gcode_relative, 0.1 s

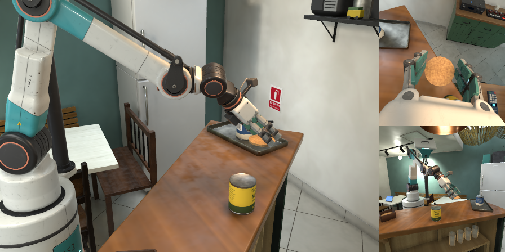R 677 292 182, 52 46 -72, 66 -75 0, 78. Camera 786 -704 594, -31 88 -37, 94 33 0

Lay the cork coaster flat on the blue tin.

G91 G1 X3.1 Y22.5 Z-1.3 A-0.2 B-0.1 C0.9 S68.3
